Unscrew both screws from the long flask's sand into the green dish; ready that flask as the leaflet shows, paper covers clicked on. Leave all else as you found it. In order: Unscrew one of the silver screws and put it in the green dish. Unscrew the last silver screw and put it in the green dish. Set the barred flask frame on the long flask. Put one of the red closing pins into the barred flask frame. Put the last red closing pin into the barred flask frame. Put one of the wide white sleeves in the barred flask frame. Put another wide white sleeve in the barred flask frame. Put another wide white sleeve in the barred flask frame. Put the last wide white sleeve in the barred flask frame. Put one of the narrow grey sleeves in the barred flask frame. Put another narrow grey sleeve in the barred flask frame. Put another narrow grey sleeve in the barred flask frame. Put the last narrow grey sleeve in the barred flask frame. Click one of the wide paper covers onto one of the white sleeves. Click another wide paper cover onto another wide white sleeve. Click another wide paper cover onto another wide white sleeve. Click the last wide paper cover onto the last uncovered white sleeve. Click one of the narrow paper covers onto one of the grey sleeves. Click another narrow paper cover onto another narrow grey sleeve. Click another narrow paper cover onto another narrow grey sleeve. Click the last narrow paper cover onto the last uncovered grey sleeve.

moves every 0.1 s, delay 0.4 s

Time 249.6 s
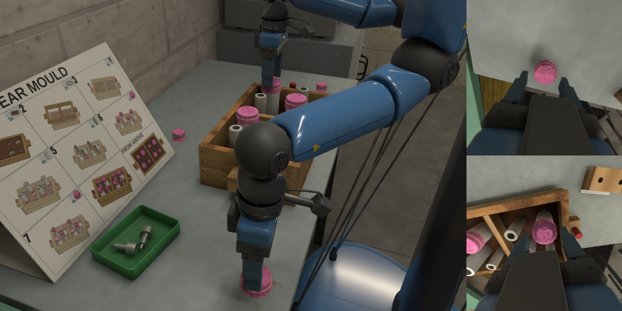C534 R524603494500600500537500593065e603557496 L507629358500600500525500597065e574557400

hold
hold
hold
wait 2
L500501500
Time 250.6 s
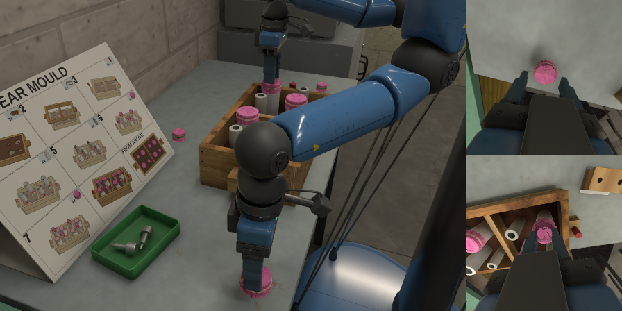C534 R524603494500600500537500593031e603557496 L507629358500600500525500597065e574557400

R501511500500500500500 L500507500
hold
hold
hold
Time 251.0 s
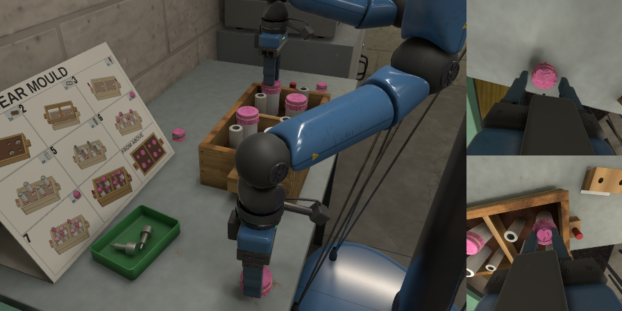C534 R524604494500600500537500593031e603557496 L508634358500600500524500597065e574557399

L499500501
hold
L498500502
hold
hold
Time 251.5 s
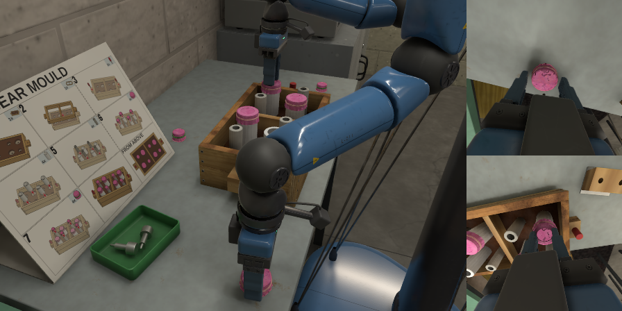C534 R524604494500600500537500593031e603557496 L508635358500600500524500597065e573557399

hold
R501500502500500500516 L498500500500500500488
R501490507
R502487524
R505492542
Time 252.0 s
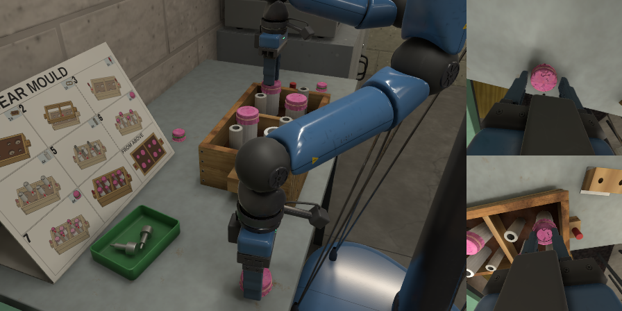C534 R524604494500600500537500593031e603557496 L508636359500600500524500597065e573557399

R507502550
R507509552500500500500
R507514552
R505516552 L500499501
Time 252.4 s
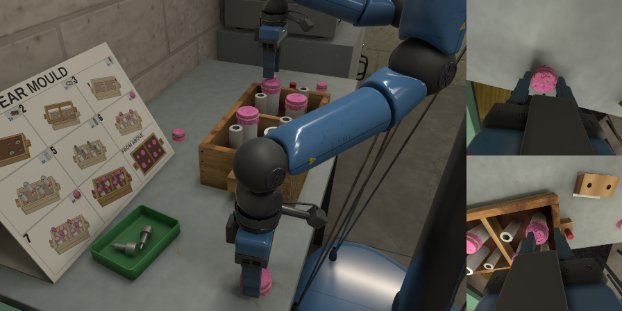C534 R524601501500600500537500593046e603557496 L507636359500600500524500597053e573557399

R505518552 L498492505
R506519551 L495483511
R506519551 L490476523
R506519551 L486473534
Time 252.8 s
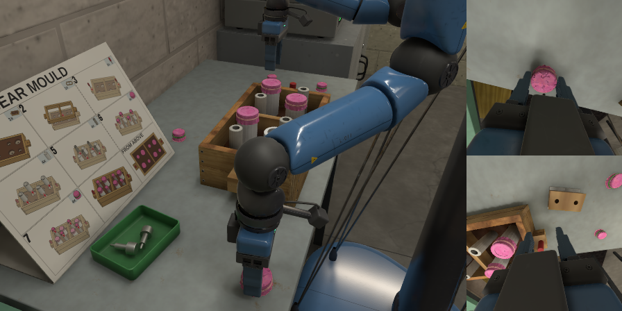C534 R528605524500600499537501593047e603557498 L507635359500600500524500597053e573557399

R505520551 L486473541
R505521550 L489473543
R505522548 L493473544
R504523544 L496473545
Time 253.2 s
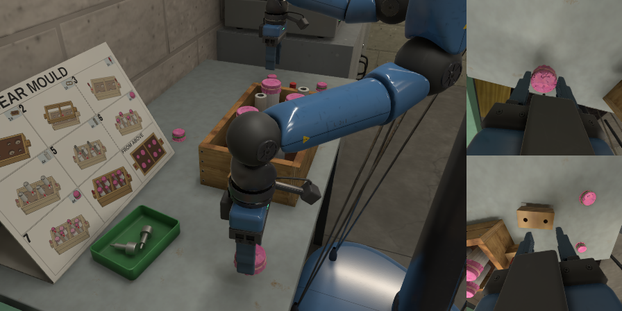C534 R530614547500600499537501593047e599556503 L504627366500600500524500597053e575557399

R503520533 L501474545
R502516520 L506474545
R501509509 L512474544
L516476543
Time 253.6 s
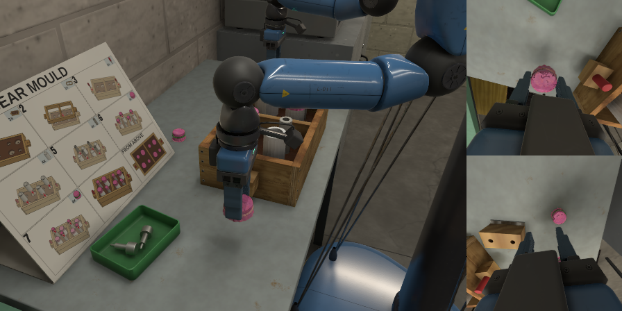C534 R533623568500600499537501593047e592554512 L500615385500600499524501597053e578557398

R500499500 L521478542
L525480541
L529485539
L530492535
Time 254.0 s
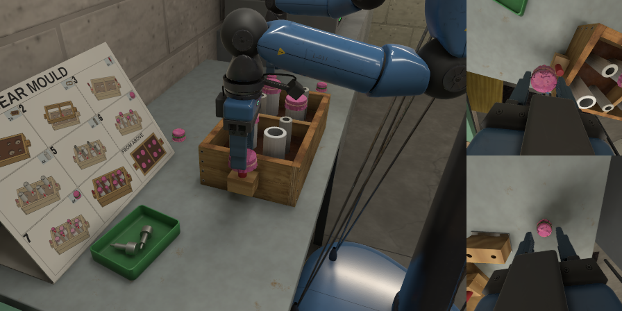C534 R534629576500600499537501593047e587552519 L503603405500600499524501597053e581556395

L523502524
L514509514
L506508506
L502503501
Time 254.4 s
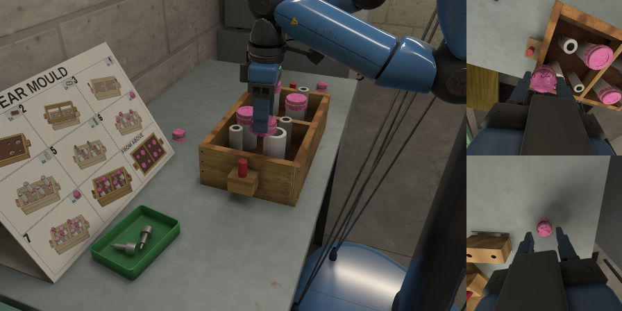C534 R534629576500600500537500593047e587552519 L515595423500600499524501597053e584556389

hold
hold
hold
hold
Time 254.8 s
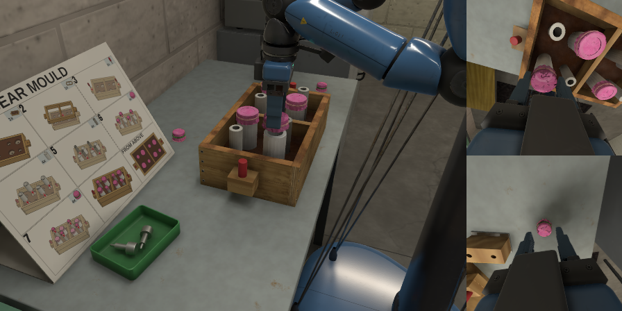C534 R534629576500600500537500593047e587552519 L520598428500600500524500597053e585555385

hold
L501500500
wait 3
L500502499500501500500
L499505498
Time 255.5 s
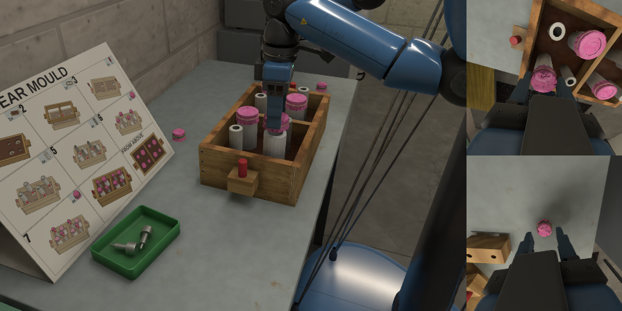C534 R534629576500600500537500593047e587552519 L520598428500600500524500597053e585555385

L499508499
L500510500
L501511500
L500512500
L500512500
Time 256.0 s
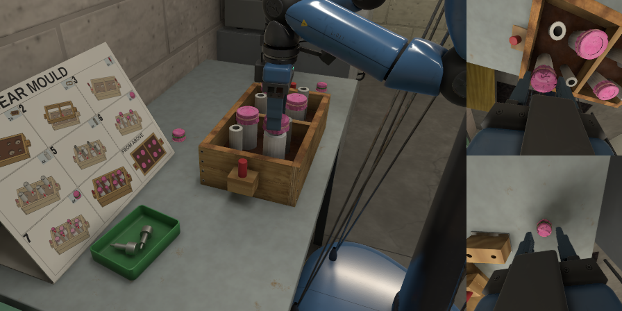C534 R534629576500600500537500593047e587552519 L520599428500600500525500597053e586555385

L500510499
hold
L501501500
hold
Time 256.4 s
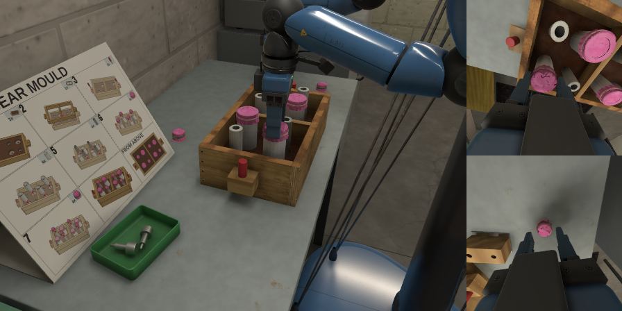C534 R534629576500600500537500593047e587552519 L520604428500600500525500597053e586555385

L500500500
L500500500500500501512
hold
L500500500500500500500
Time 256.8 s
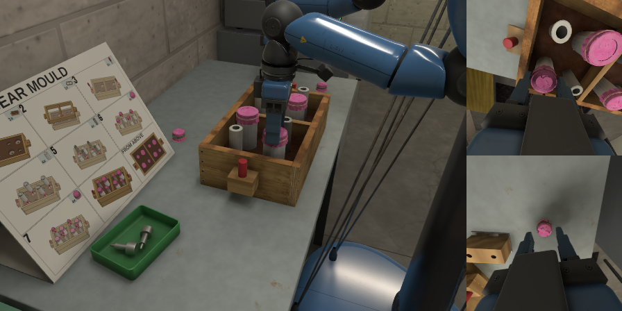C534 R534629576500600500537500593047e587552519 L520607428500600500525500597053e587555385

hold
hold
hold
L500499500
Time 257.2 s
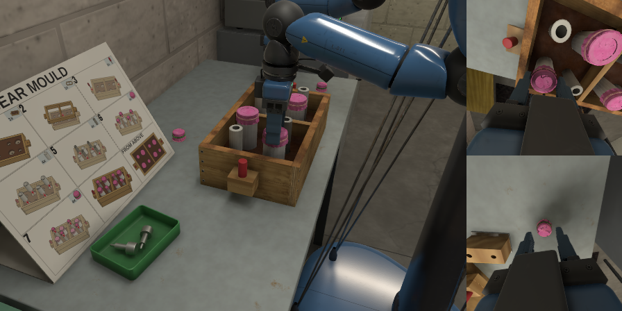C534 R534629576500600500537500593047e587552519 L520607428499600500525500597053e587555384

L500495500
L500491500
L500491500
L500492500
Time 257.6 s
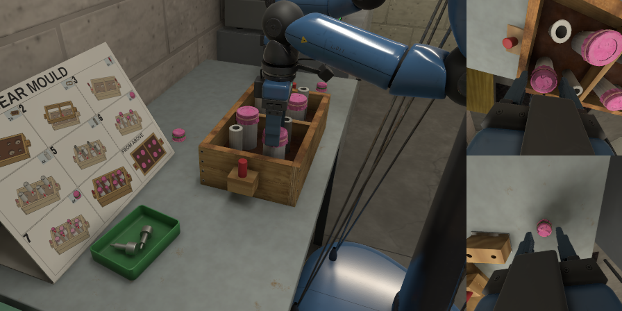C534 R534629576500600500537500593047e587552519 L520607428500600500525500597065e587555384

hold
hold
hold
L500499499500500500465
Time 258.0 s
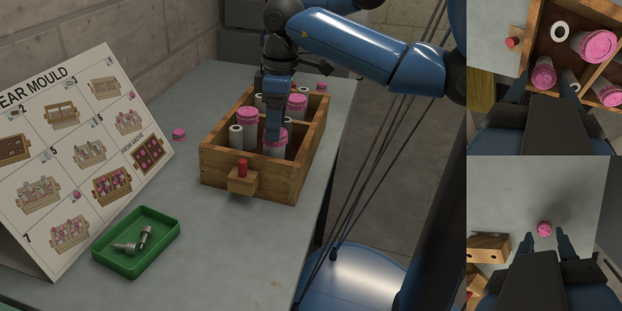C534 R534629576500600500537500593047e587552519 L520604428499600500525500597065e587555384

hold
hold
hold
hold
hold
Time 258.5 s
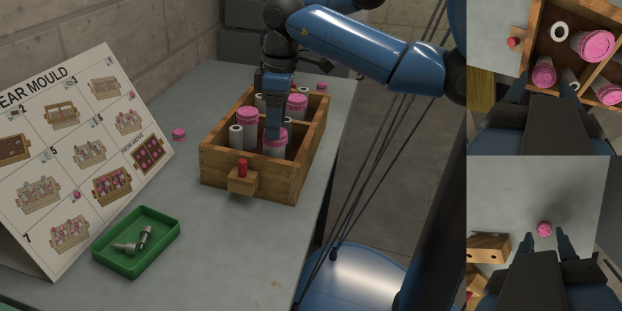C534 R534629576500600500537500593047e587552519 L520603428500600500525500597065e587555385

hold
hold
R500503500 L500502500
R500510501 L500506500
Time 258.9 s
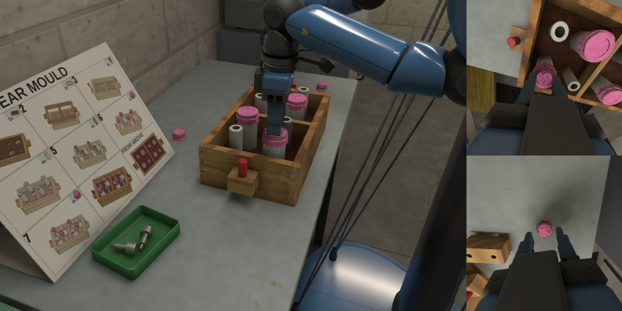C534 R534629576500600500537500593047e587552519 L520603428500600500525500597030e587555385

R500514501 L501509500
R499513501500499500500 L501509500
R499509500 L501510499
hold
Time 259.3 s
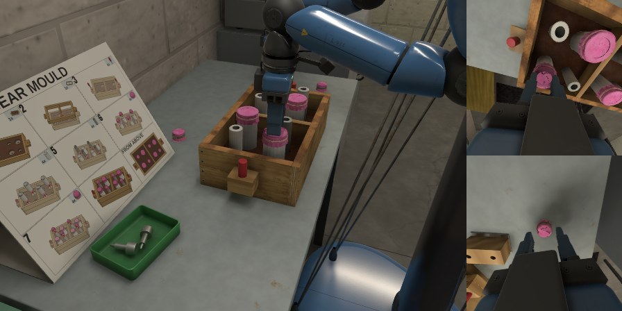C534 R534630576500600500537500593047e587552519 L520603428500600500525500597030e587555385

R499501500
hold
hold
hold
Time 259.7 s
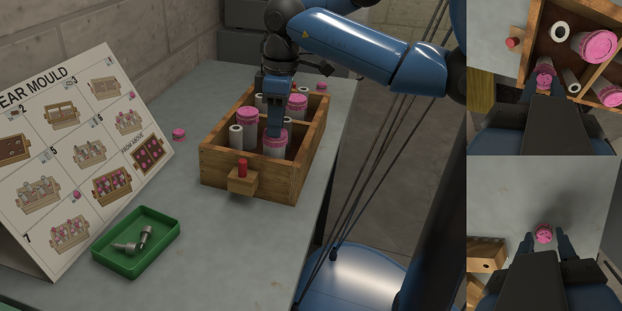C534 R534635576500600500536500593047e586550521 L520604428499600500525500597030e587555385

R499500500500500500487 L500502500500500499516
L498494500
L484486500500502500500
L470483500500504501500
L462489499500505500500
L458495499500505500500
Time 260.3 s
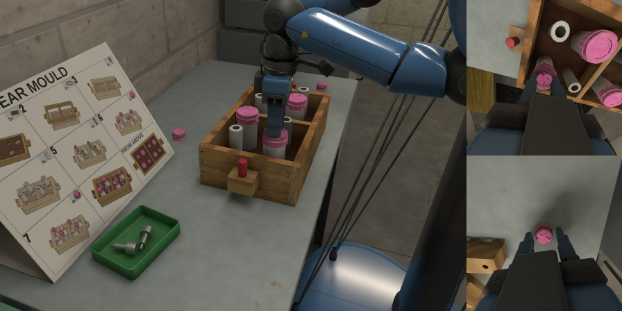C534 R534636576499600500536500593047e586551521 L520604428500600500525500597030e587555385

L458498500499505500500
R500498499 L462500500499505500500
R500494498 L474500499500503500500
R500495498
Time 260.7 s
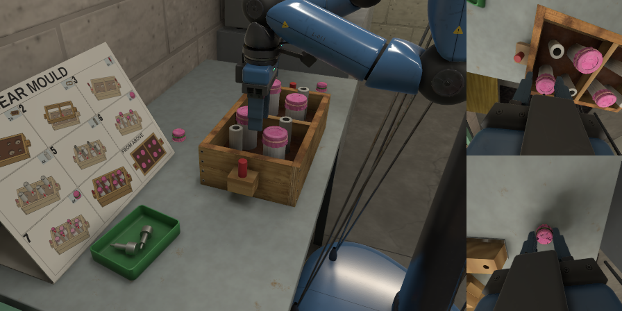C534 R534635576499600500536500593035e586551521 L509599428500600500530500596046e578557391

L500499500500500501500
hold
hold
hold
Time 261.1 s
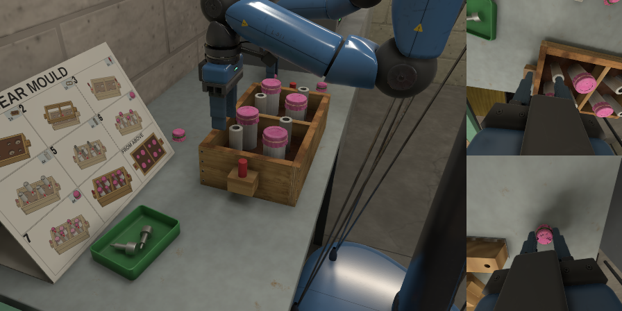C534 R533634576500600500536500593035e586551520 L493598428501600500536500593046e565557398

R499491495 L494500500500501500500
R498480488 L490500500
R496474476 L493499500500501500500
R494471465
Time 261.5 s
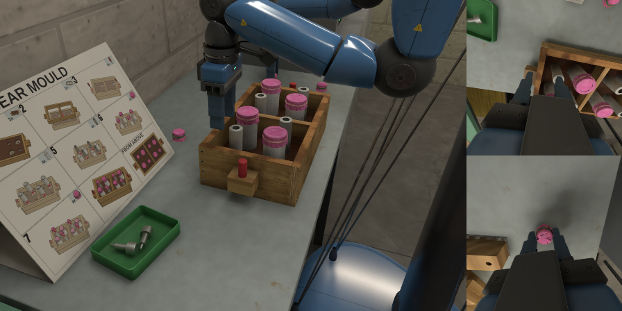C534 R534634575499600500536500593035e586551520 L493598428500600500536500593046e565557398

R494472458
R493474455
R492477454 L500500500
R492478453
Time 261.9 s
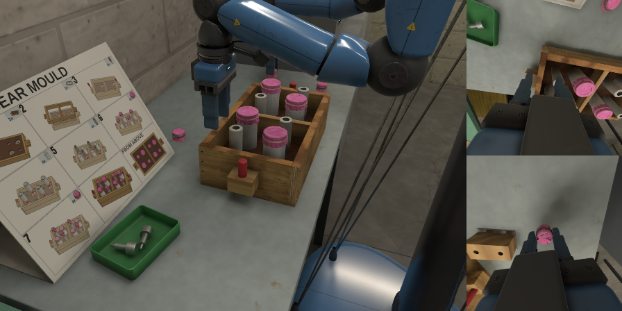C534 R532627570499600500536500593035e589553515 L490598428500600500537500593046e562557399

R491479452
R491480452
R492480452
R492481451
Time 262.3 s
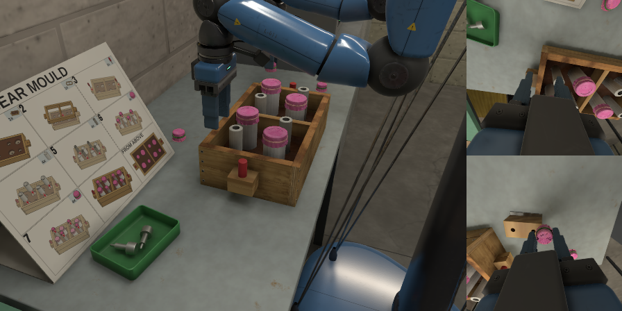C534 R529615551499600500536500593035e596556505 L490598428500600500537500593046e562557399

R491482451
R491482451
R491483450
R491485449
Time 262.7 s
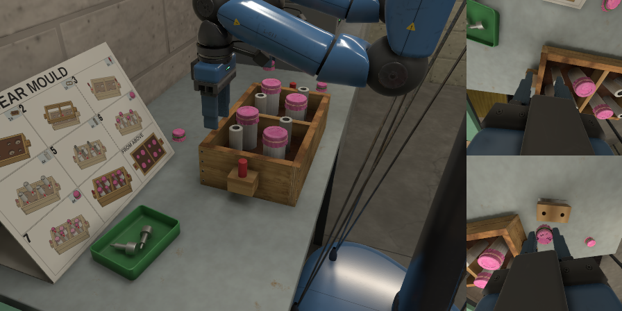C534 R525605530500600500536500593035e599557500 L490598428500600500537500593046e562557399

R491488449
R490491449
R491498450499501500500
R492506454
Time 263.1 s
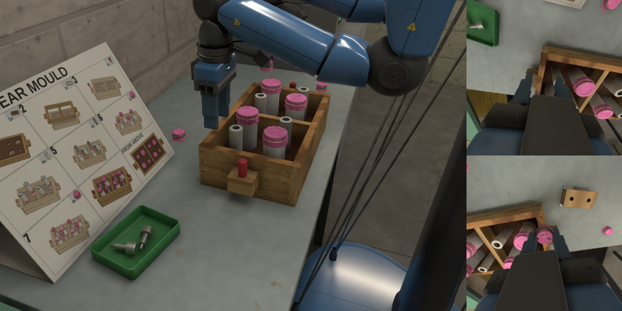C534 R521597508500600500536500593035e599557498 L490598428500600500537500593046e562557399

R495513469
R497516485
R499511495500500500500
R500504499
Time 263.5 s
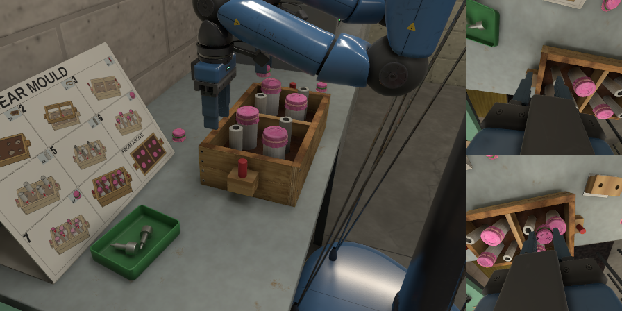C534 R517594486500600500537500593035e594556494 L490598428500600500537500593046e562557399

hold
hold
R499502500
R499505500499500500500
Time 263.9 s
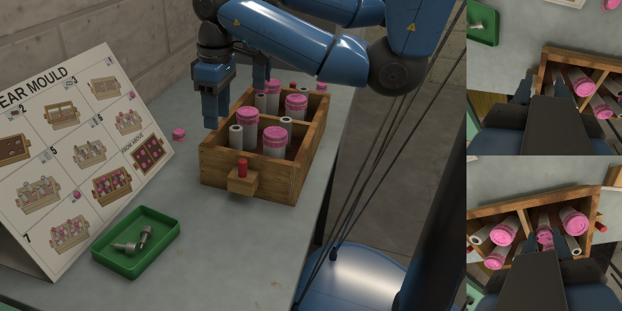C534 R516599477500600500537500593035e593556493 L490598428500600500537500593046e562557399

R499508500
R500511500
R501512500
R501512500
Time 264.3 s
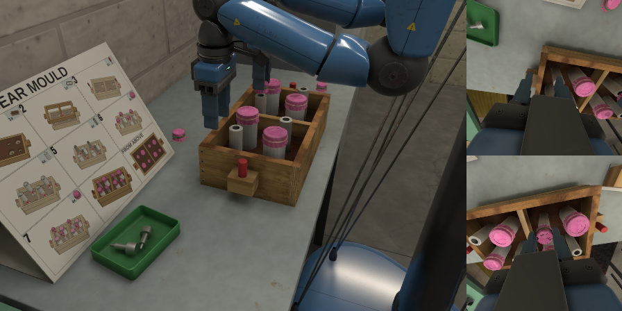C534 R516600477500600500537500593035e593556493 L490598428500600500537500593046e562557399

R500512500
R500510500
R500506500
hold
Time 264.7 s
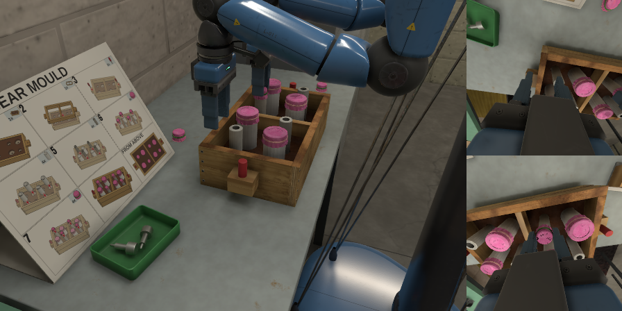C534 R516604477500600499537501593035e594556493 L490598428500600500537500593046e562557399

hold
R500500500
hold
hold
